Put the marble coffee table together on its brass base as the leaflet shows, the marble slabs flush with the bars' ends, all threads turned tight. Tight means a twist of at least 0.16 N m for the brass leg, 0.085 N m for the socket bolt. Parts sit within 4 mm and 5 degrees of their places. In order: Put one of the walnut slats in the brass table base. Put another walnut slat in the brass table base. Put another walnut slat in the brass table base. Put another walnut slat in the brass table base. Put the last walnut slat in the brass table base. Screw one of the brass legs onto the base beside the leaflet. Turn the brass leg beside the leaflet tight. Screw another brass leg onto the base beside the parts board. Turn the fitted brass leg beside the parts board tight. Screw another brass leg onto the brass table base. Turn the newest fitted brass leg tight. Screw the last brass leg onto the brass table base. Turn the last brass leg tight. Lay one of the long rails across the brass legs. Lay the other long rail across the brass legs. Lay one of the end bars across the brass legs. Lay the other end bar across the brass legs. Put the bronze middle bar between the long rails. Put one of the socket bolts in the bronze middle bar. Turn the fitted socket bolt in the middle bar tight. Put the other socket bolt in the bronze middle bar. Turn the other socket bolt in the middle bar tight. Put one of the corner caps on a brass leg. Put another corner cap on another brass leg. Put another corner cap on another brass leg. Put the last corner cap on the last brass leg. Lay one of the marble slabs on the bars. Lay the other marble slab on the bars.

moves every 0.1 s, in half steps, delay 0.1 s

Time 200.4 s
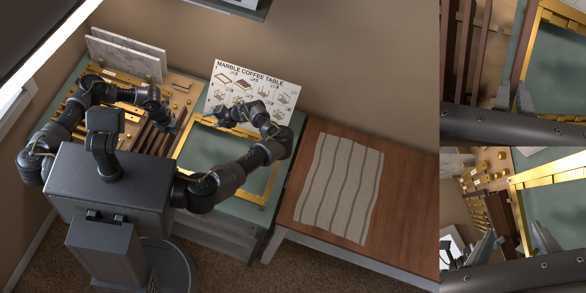C561 R510918515434571525567570475066e571839442 L473930504530595507590474466011e396838492

L556474475485500462500
L556480473487500462500
L556482473486500464500
L557486472486500464500
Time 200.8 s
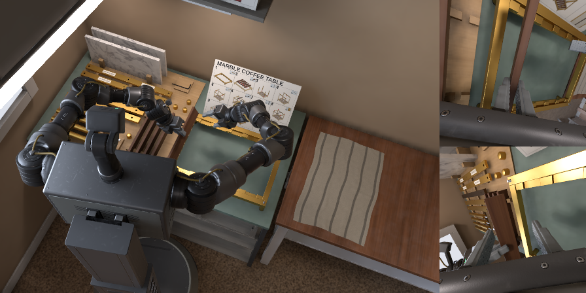C561 R510918515434571525567570475066e571839442 L484926499553585498580449470011e390844492

L554486473486500464500
L548490475489500469500
L536490480491500476500
L521494488
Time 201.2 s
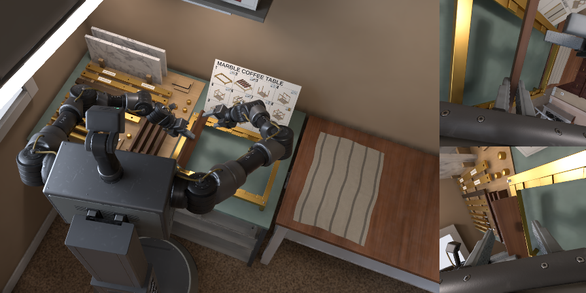C561 R510918515434571525567570475066e571839442 L494924494570571491568431475011e388853489

L508496496497500495500
hold
hold
R489510503
